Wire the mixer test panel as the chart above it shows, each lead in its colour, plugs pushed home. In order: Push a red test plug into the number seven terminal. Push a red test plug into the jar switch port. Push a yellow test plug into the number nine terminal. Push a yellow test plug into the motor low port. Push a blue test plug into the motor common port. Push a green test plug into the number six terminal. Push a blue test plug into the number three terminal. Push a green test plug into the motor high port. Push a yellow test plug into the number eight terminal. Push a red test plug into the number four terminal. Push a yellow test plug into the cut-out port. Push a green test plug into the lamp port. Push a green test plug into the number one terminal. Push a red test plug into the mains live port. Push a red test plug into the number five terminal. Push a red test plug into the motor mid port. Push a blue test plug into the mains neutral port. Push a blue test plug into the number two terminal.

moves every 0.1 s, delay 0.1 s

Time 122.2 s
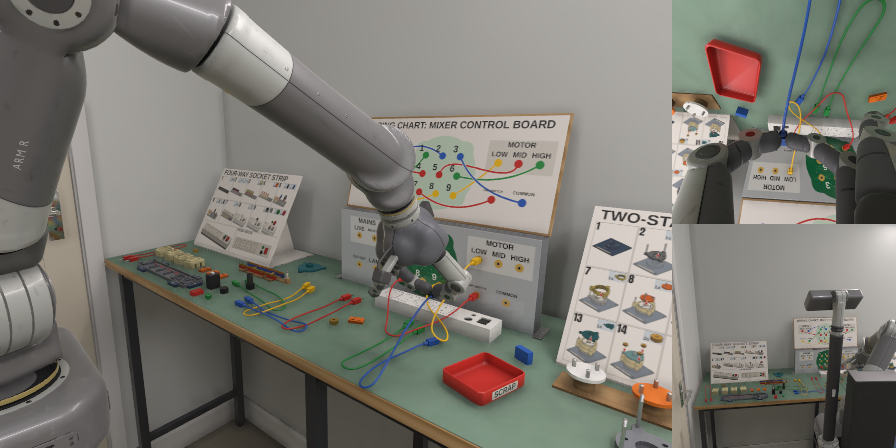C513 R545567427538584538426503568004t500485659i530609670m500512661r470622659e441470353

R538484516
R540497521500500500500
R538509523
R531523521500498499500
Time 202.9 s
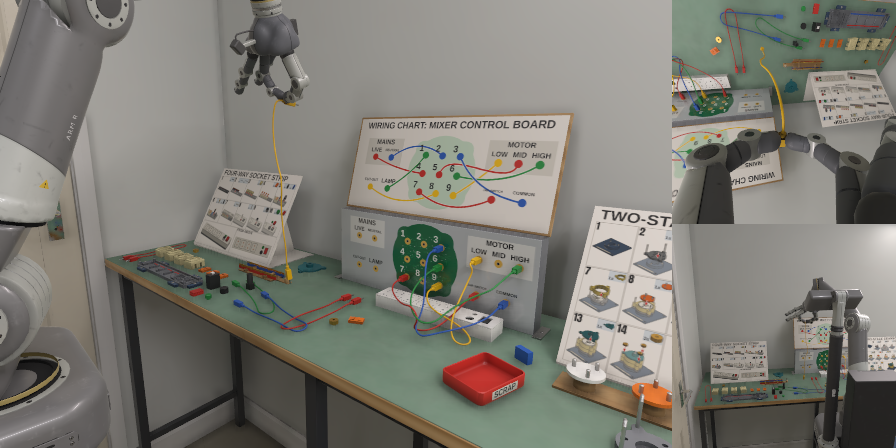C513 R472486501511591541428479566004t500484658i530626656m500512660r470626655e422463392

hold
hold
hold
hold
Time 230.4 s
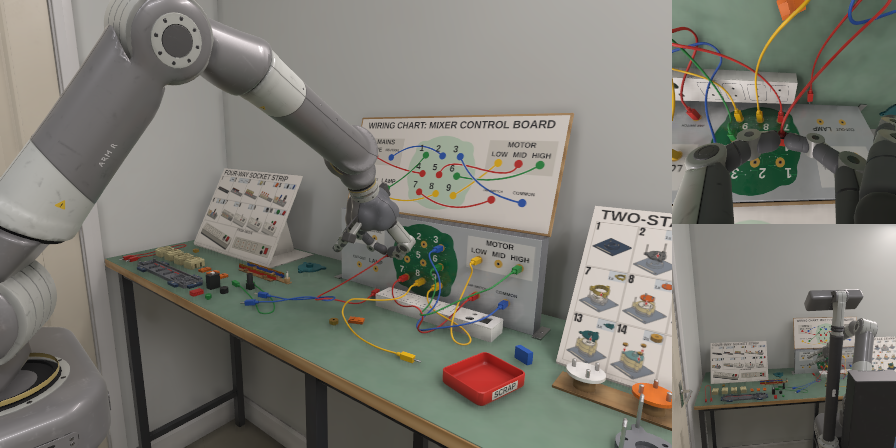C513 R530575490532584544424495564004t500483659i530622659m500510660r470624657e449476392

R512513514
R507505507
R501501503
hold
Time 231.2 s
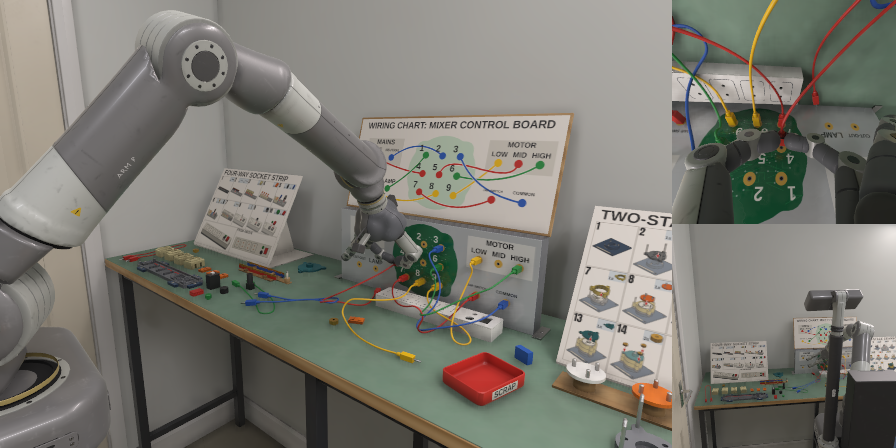C513 R534578495531585543423496564004t500483659i530622659m500510660r470624657e453480396

R503500503
R503499504
R504500504
R504500504
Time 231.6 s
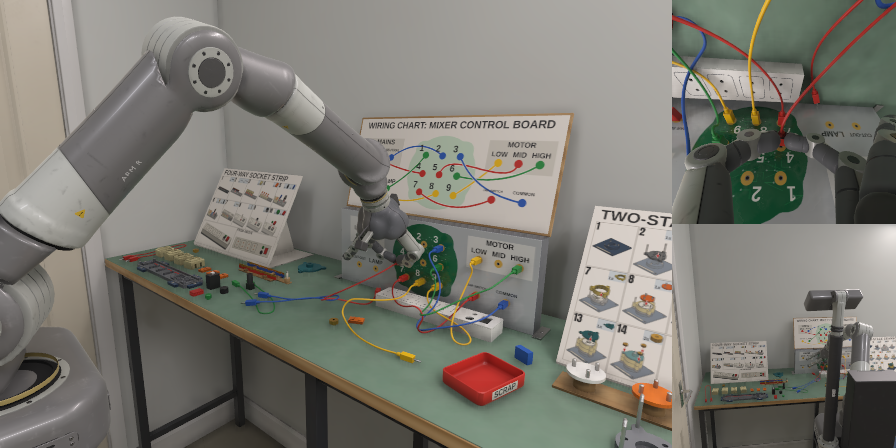C513 R535579496531585542423496564004t500483659i530622659m500510660r470624657e455482398

R504500504
hold
R503500505
hold
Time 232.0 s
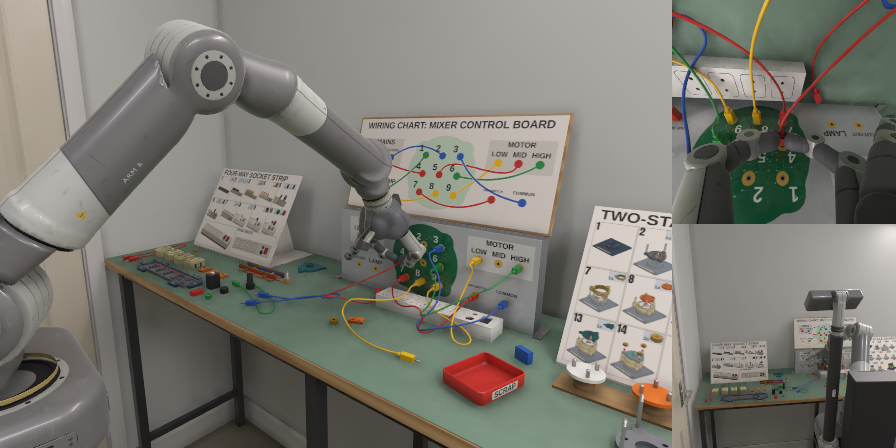C513 R536578496531585542423496564004t500483660i530622659m500510659r470624657e455482398

R502500505
Ri500504496m500480488r500499502
Rm500486491
R497499497i500505496m500485491r500501500
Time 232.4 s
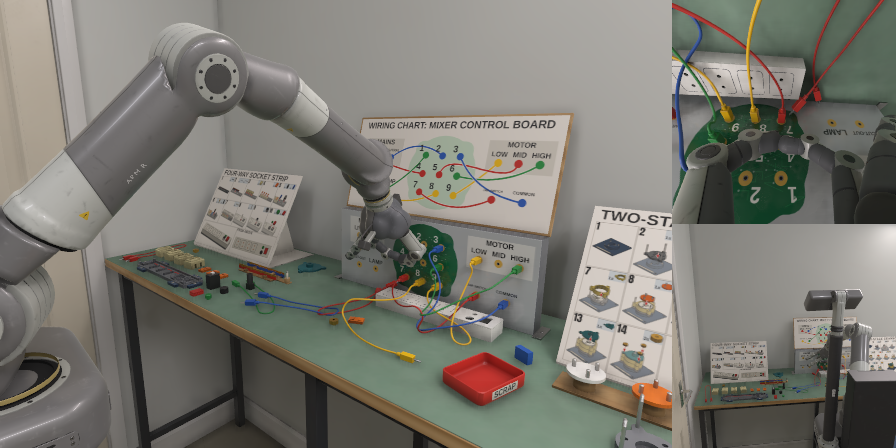C513 R536579498531585542423496564000t500485659i530623659m500503654r470624657e455483399

R495500495r500502498
R494500493i500504496
R495500493i500501499r500502498
R497500496r500505496
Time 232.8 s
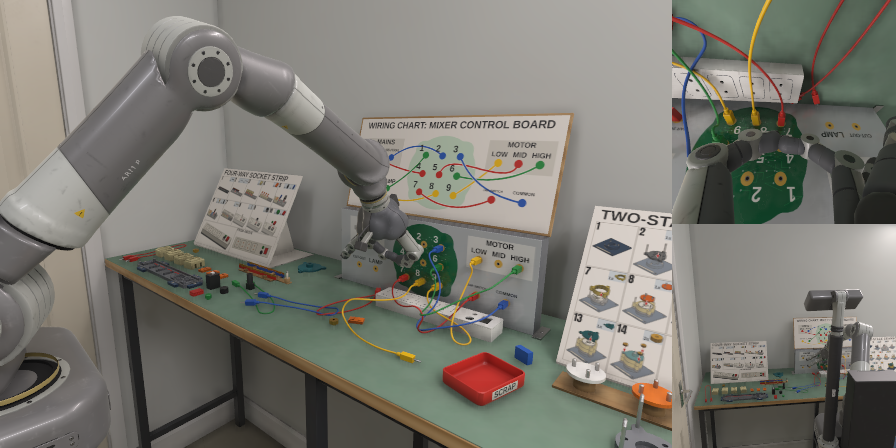C513 R534579495531585542423496564000t500485659i530627655m500503654r470624658e454481397

Rr500505496
Rr500501498
hold
R499500500t500502498i500498501m500497500r500498502
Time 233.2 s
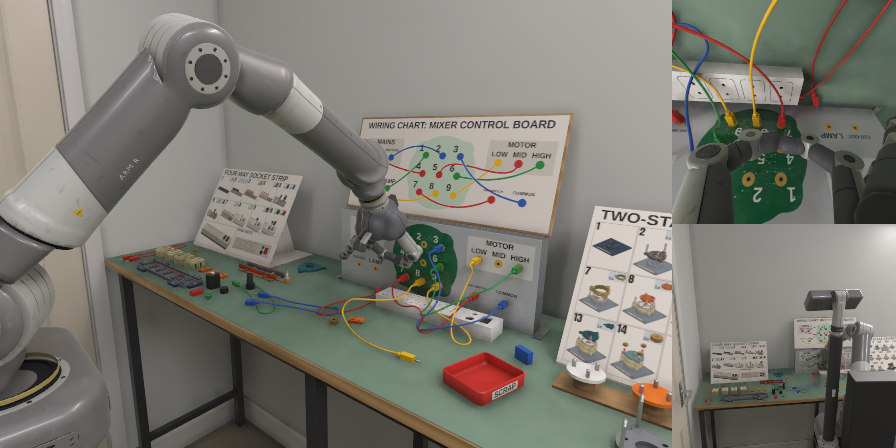C513 R534579495531585542423496564000t500485659i530626656m500503654r470623658e454480396

R493499497499501502500t500494499m500516506r500503498
R486497493498503503500i500499501r500503497
R478498492497505505500t500496499m500514505r500501499
R472502494496507508500
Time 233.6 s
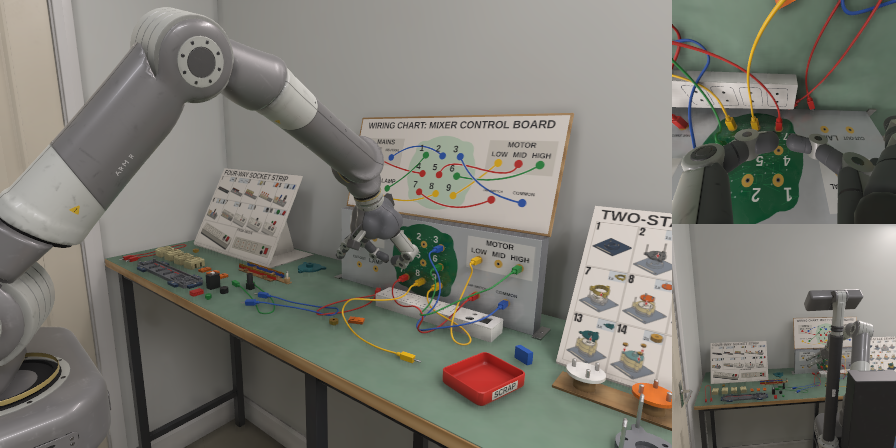C513 R526578492528588538427494568014t500480658i530625657m500518660r470625656e450477396

R471507499495509509500
R471511505494510509500
R474516509494511510500
R478519511494511510500
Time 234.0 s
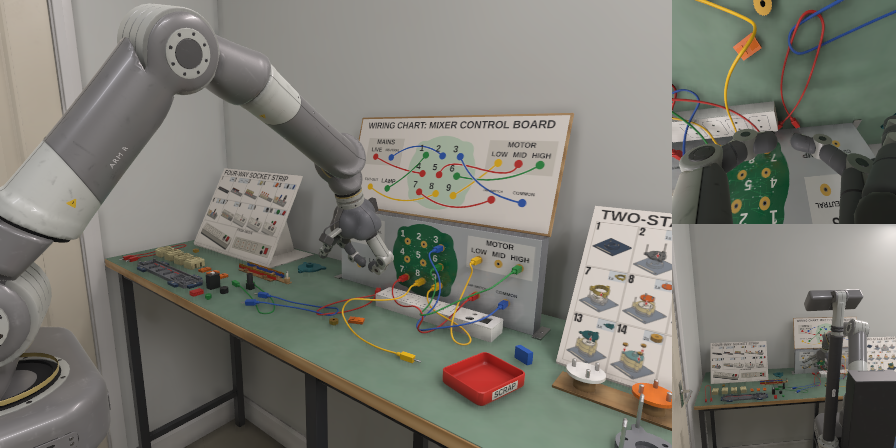C513 R515583493521594528439490578015t500480658i530625657m500518660r470625657e446477403

R484523512494510509500
R487527512495510509500
R492525509497508507500
R497519506498505504500
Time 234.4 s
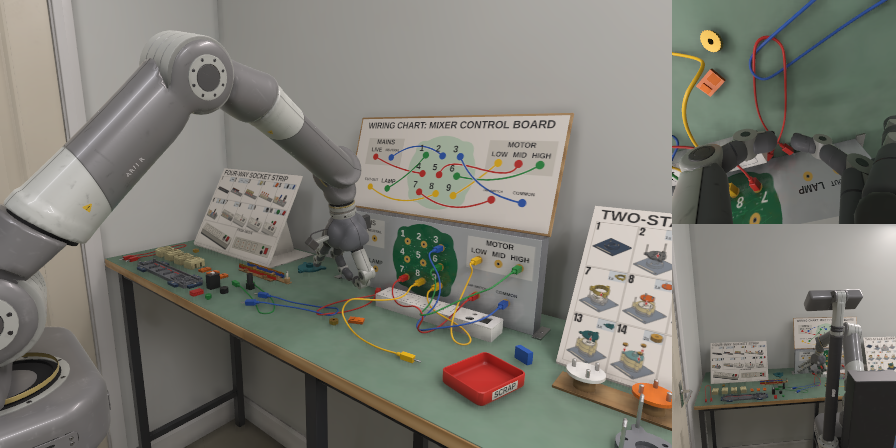C513 R509594498512598519452489587016t500480658i530625657m500518660r470625657e449484412

R499510503499503502500
R500504502
hold
hold
R501508500500499500500
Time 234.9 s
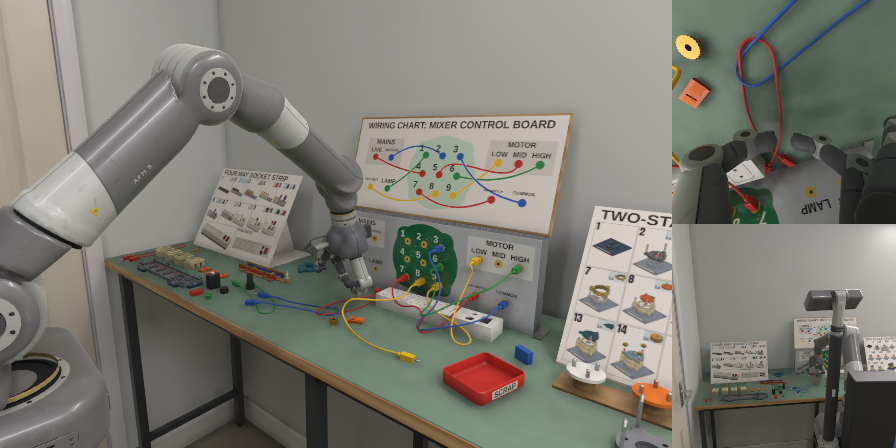C513 R509597499511598517455489589016t500480658i530625657m500518660r470625657e450486414

R502515500
R502515500
R501511500
R500506500
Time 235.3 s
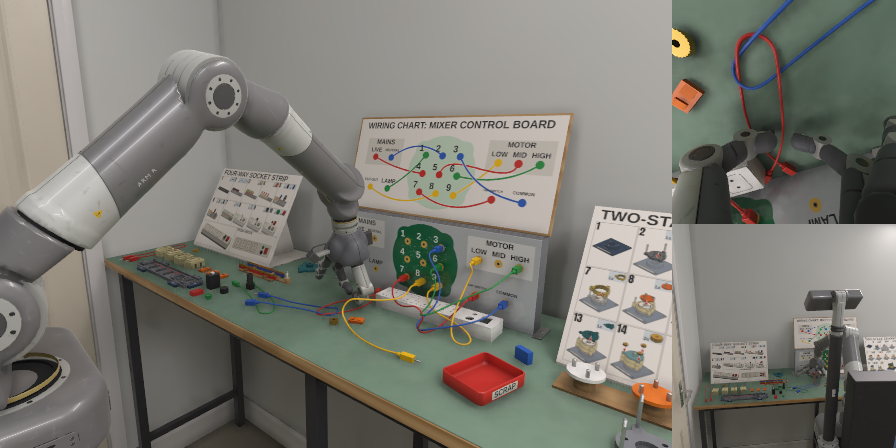C513 R509602499511598517454489588016t500480658i530625657m500518660r470625657e452488415

hold
hold
hold
Rt500506500m500495500
hold
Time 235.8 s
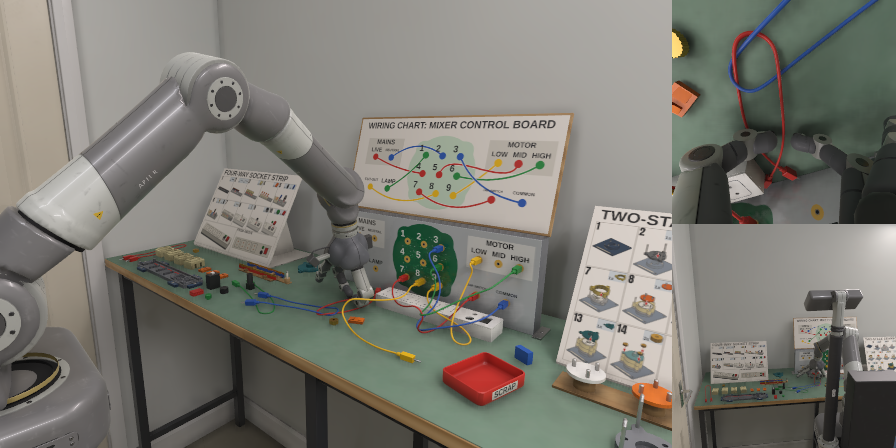C513 R509603499511598517454489588015t500480658i530625657m500518660r470625657e452489415

Rt500506500m500495500
Rt500504500m500495500
Rt500503500m500495500
Rt500503500m500495500
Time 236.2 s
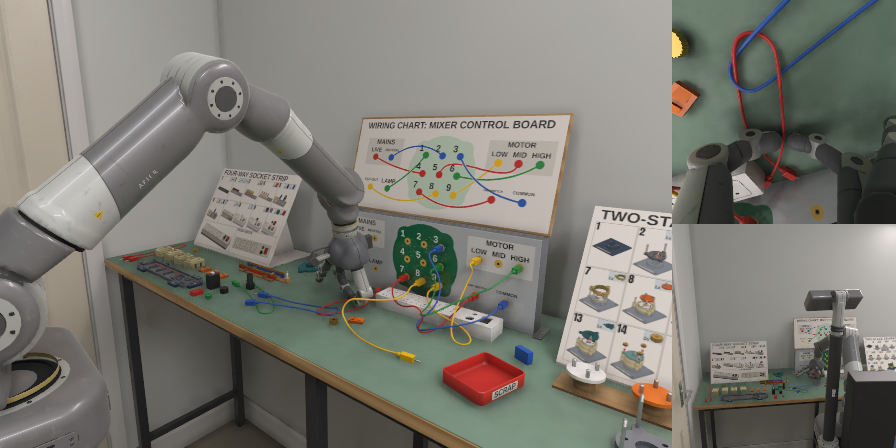C513 R510603499511598517454489588003t500486658i530625657m500512660r470625657e452489415

Rt500504500m500495500
Rt500504500m500497500
Rt500502498i500499501m500496498r500498501
Rt500505496i500494506m500491494r500495504
Rt500508494i500493506m500486491r500493506
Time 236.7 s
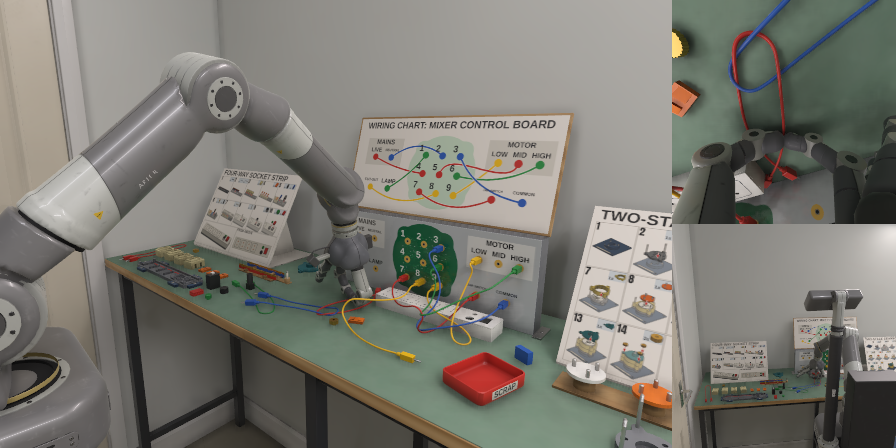C513 R509603499511598517454489588000t500489658i530624657m500508661r470623658e452489415

Ri500492506m500486492r500492506
Ri500492506r500492506
Ri500492506r500492506
Ri500492505r500492505
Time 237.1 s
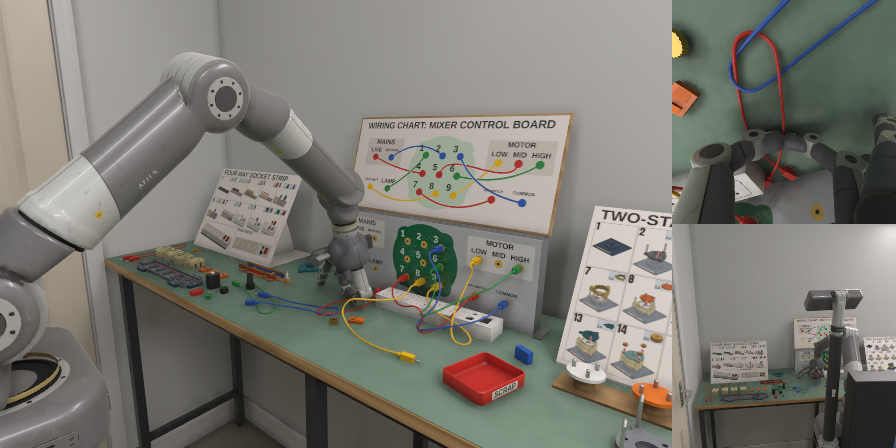C513 R510603499511598517454489588000t500489658i530614665m500508660r470614665e452489415

Ri500492505r500492505
R498497499i500492505r500492505
R494493498i500492505r500492505
R489487497501498501500i500492504r500492505
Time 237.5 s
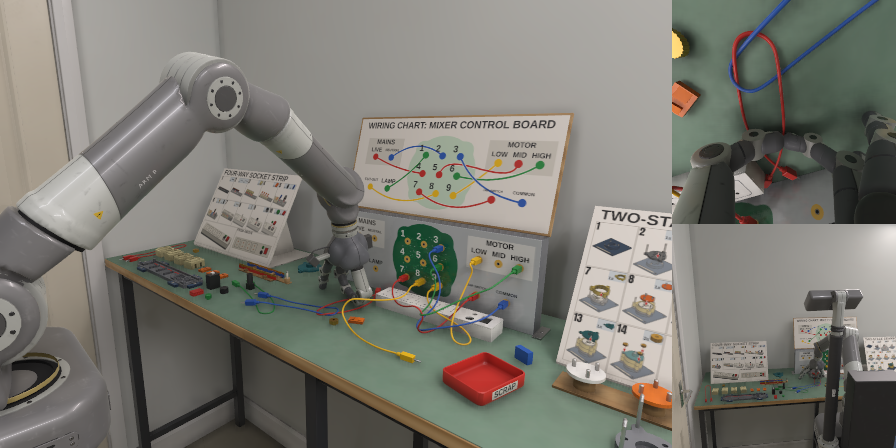C513 R508602498511598517454489588000t500489658i530603672m500508660r470604672e451487415

R486480496501496501500r500493504
R485476495501495501500i500496502r500495502
R485475497501494501500i500496502
R487477499501490501500r500498501
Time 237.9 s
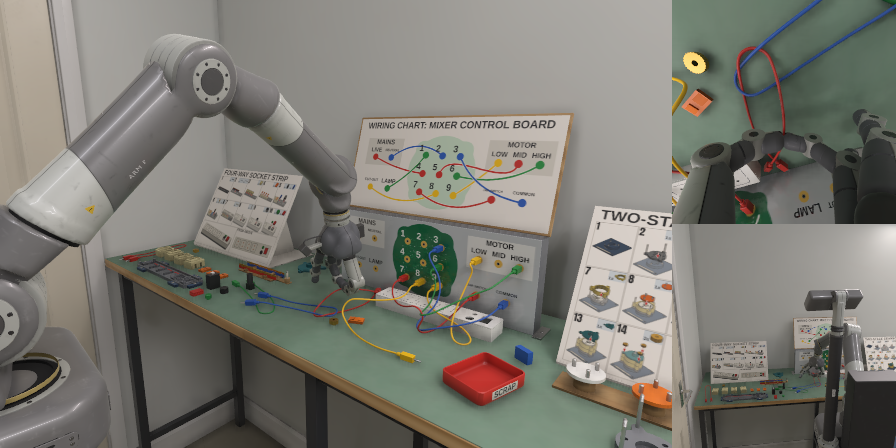C513 R502593497509598520449487585000t500489658i530597675m500508660r470596676e447481409

R488480500500486501500r500498501
R490483501500484500500i500499500
R492488503500484500500r500499500
R494492504500483501500
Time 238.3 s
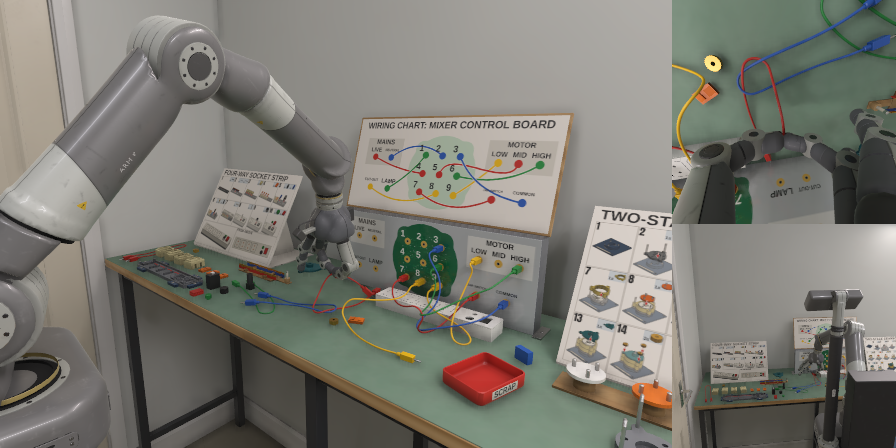C513 R497585497504597522432487572000t500489658i530594677m500508660r470595677e446478405

R495495505500483501500
R495496505500483501500
R495497505500483501500
R497499505500484500500
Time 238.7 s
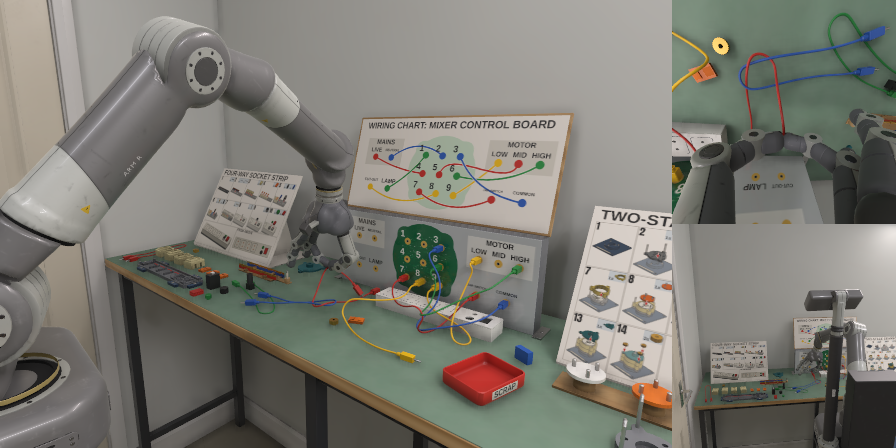C513 R495582499497598522415486551000t500489658i530594676m500508660r470594676e450481405

R497499505500484500500
R496500505500483500500
R498501505500483500500
R498502505500483500500
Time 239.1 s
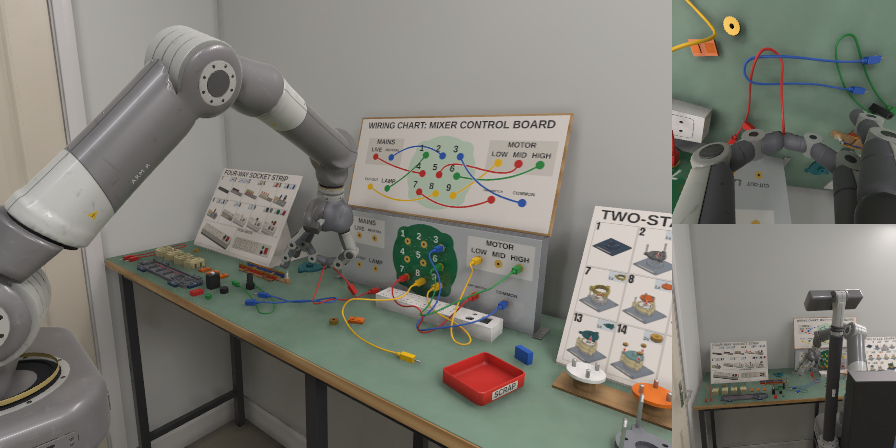C513 R493582502491598520404486524000t500489658i530594676m500508660r470594676e454484406

R498502505500483500500
R498502505500484500500
R499503505500484500500
R499504505500483500500
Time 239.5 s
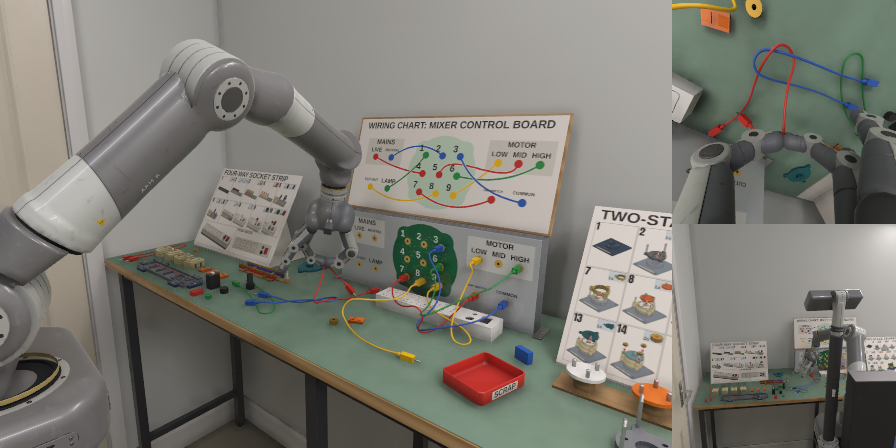C513 R492583504487598517401486502000t500489658i530594676m500508660r470594676e457489408

R499504504500483500500
R499505504500484501500
R500505505500483500500
R500505504500487500500
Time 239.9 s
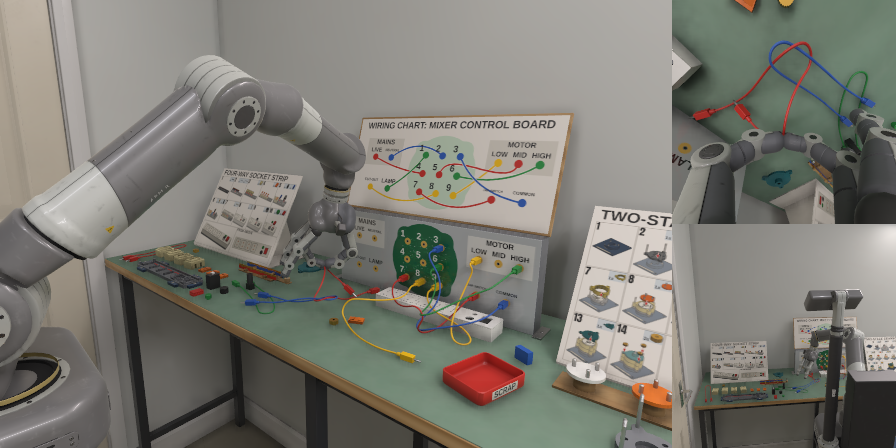C513 R492585506482597513404486475000t500489658i530594676m500508660r470594676e460494412

hold
R500500500500499500500
hold
hold
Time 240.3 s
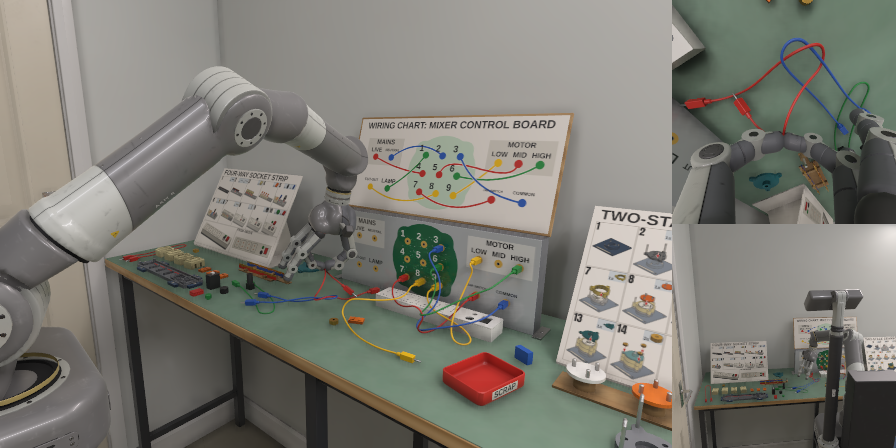C513 R492586506481597512407486467000t500489658i530594676m500508660r470594676e461496413

R499495503500508500500
R497490506500516500500
R496488507500518500500
R496489507500518500500
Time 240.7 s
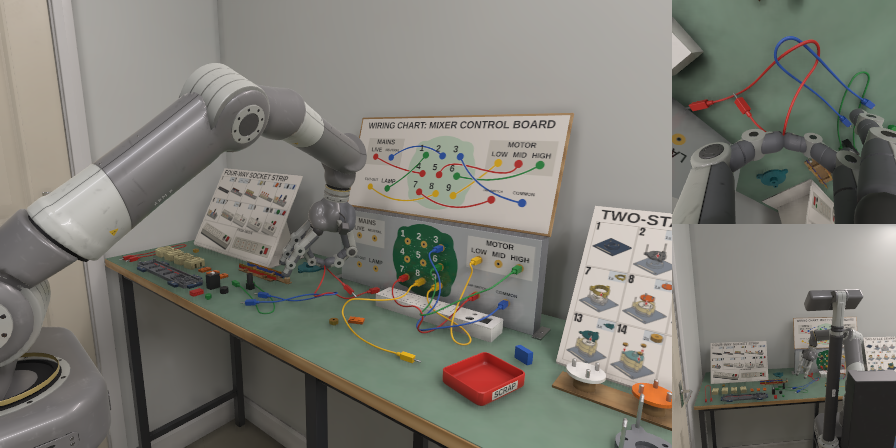C513 R491583508483597514403486482000t500489658i530594676m500508660r470594676e458493413

R497490507500519500500
R496491507500518499500
R495491507500518500500
R494492508501518500500
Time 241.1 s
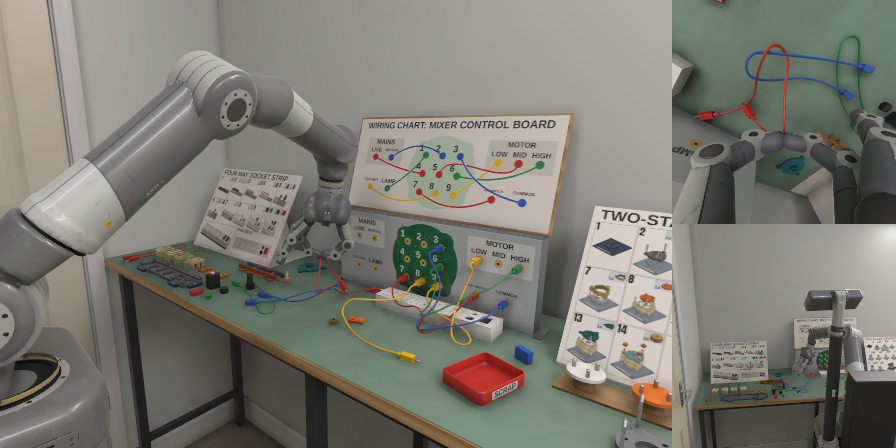C513 R489579512488598518402486510000t500489658i530594676m500508660r470594676e454488413

R495494508501518500500
R493496508500518500500
R493499506500518500500
R492501503500518500500
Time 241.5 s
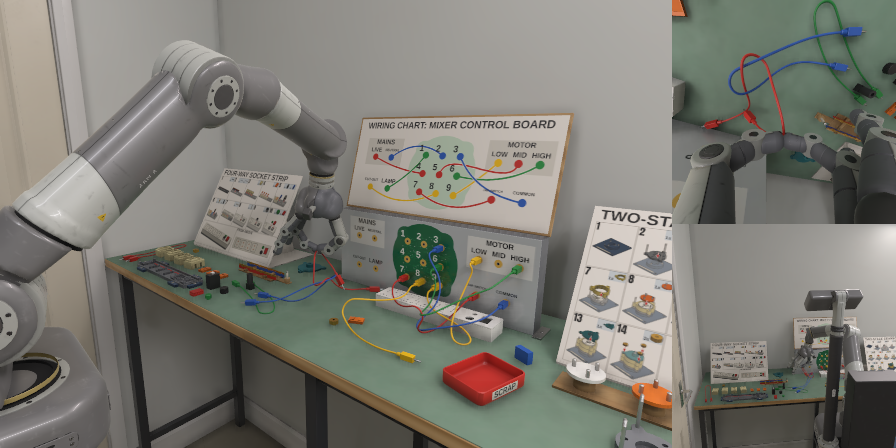C513 R487577515494597521409486538000t500489658i530594676m500508660r470594676e449485414

R489507496500517500500
R487512489500516499500
R487516484500512500500
R488519481500508500500
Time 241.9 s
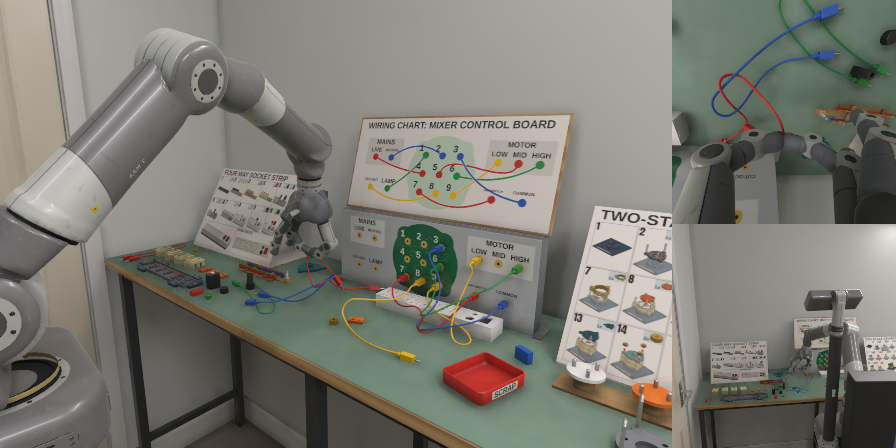C513 R482581512500597522421486560000t500489658i530594676m500508660r470594676e443480412

R489521480500506500500
R488521481500504500500
R488522481
R489523481500501500500
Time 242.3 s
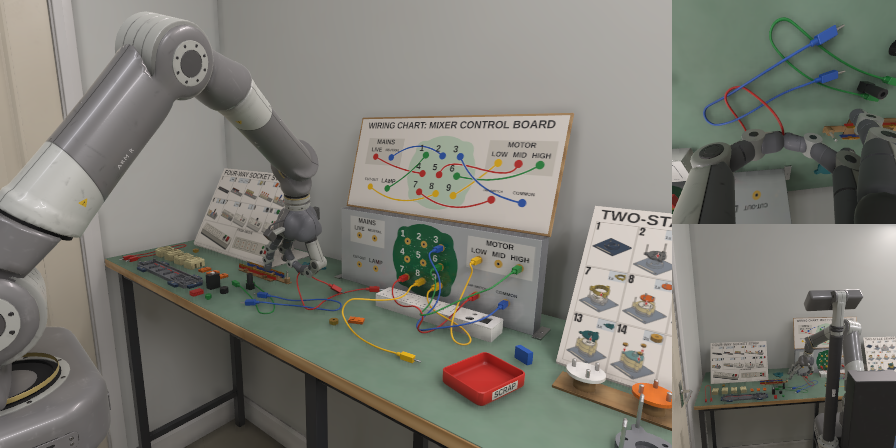C513 R476592503502597522426486566000t500489658i530594676m500508660r470594676e441476408

R491520484
R492515487
R496509493
hold
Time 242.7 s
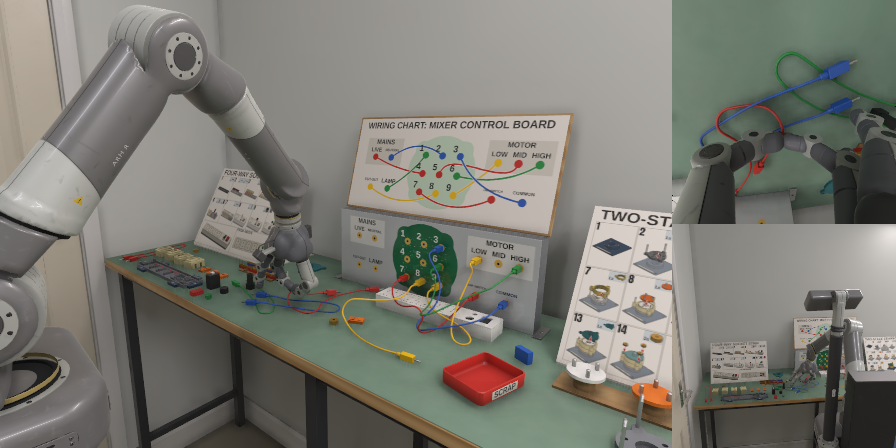C513 R473599497502597523427486567000t500489658i530594676m500508660r470594676e440475407

R500500500
hold
hold
hold
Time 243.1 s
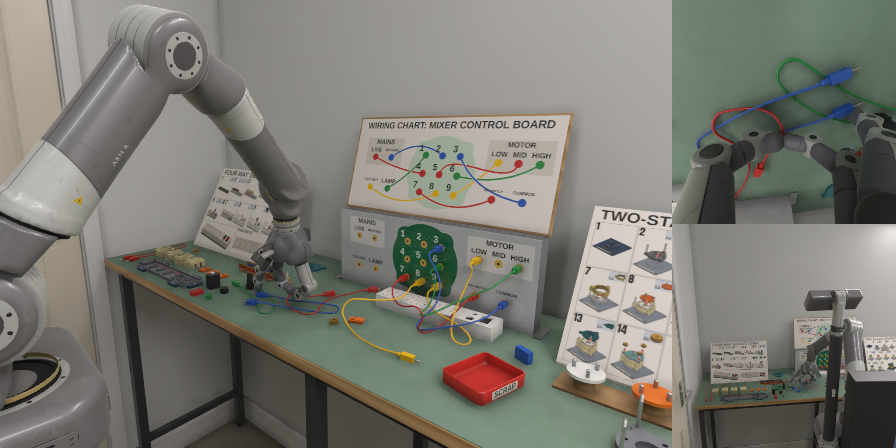C513 R473599497502597522427486567000t500489658i530594676m500508660r470594676e440475407

R494499498500494500500
R488499495500488500500
R485499493500486500500
R485499493500486500500
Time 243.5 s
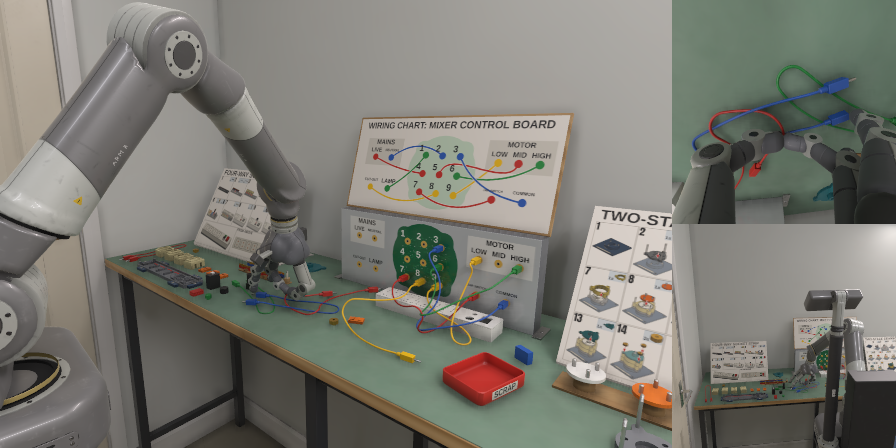C513 R469599496499597523420486558000t500489658i530594676m500508660r470594676e441474404

R486499494500485500500
R485499494499485500500
R487500494499487501500
R488500495500488501500
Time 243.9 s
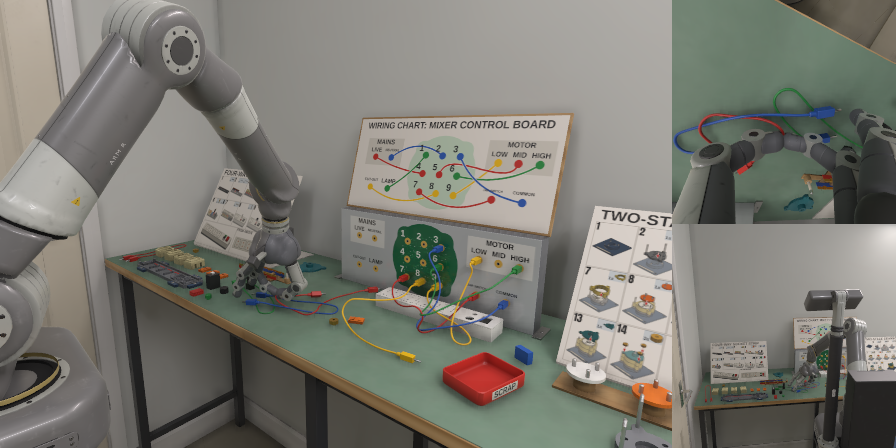C513 R463598493495598521408487538000t500489658i530594676m500508660r470594676e441474401

R493500497
R498500499500498500500
hold
hold
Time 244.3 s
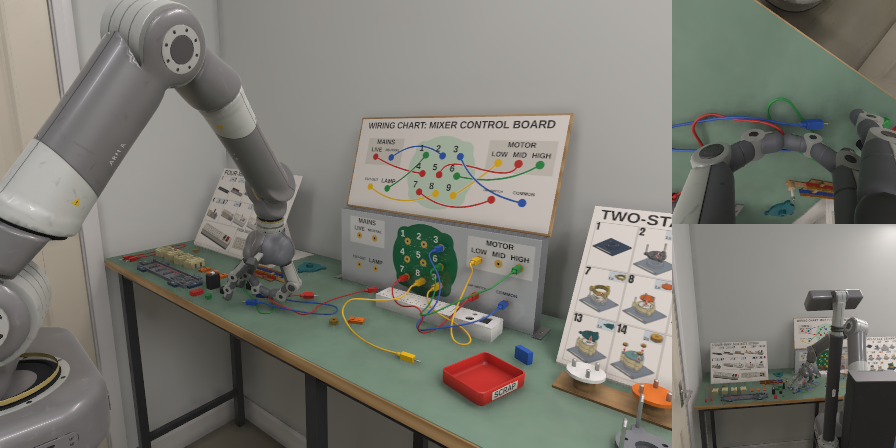C513 R460598492492598521406486530000t500489658i530594676m500508660r470594676e442473400

hold
hold
Rt500505496i500507497m500491494r500507497
Rt500497498i500517491m500502497r500520489
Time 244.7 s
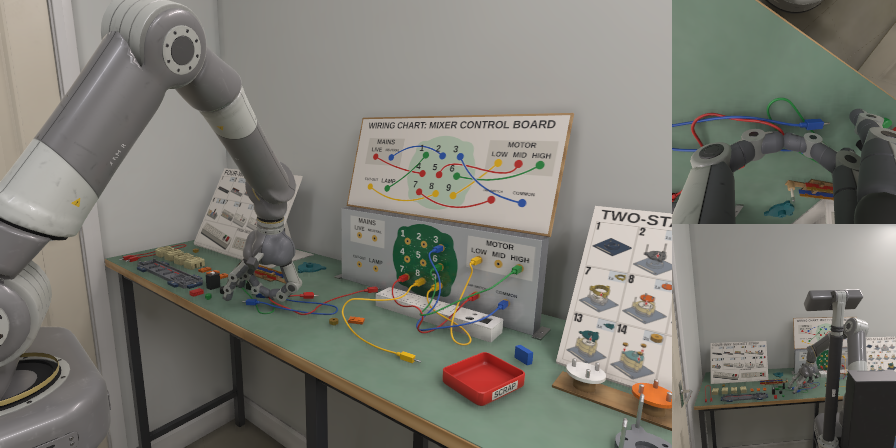C513 R460598492492598521406486530000t500489658i530595676m500508660r470595676e442474400

Rt500492500i500525484m500510500r500520489
Rt500491500i500520486m500511500r500516489
Ri500515489r500513490
Rr500510492
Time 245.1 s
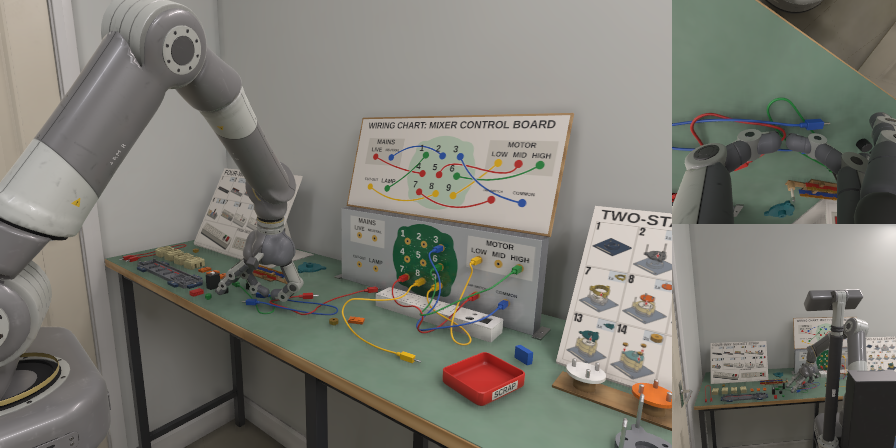C513 R460598492492598521406486530011t500482658i530619661m500516660r470616664e442474400

hold
hold
hold
R500499500r500501499
R503492500500501500500
